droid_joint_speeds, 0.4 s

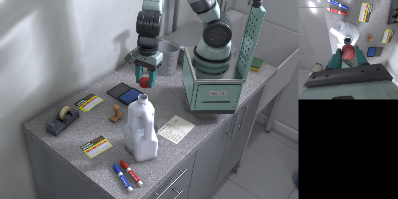R joints 12 33 70 113 -37 60 -160, 310 242 320, 0 0 -100, 82 -57 0, 41. Camera 424 1262 1069, -10 -77 -63, -99 8 6

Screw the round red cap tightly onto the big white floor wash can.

[-0.17, 0.14, -0.18, 0.01, -0.16, -0.12, 0.11, 0.67]
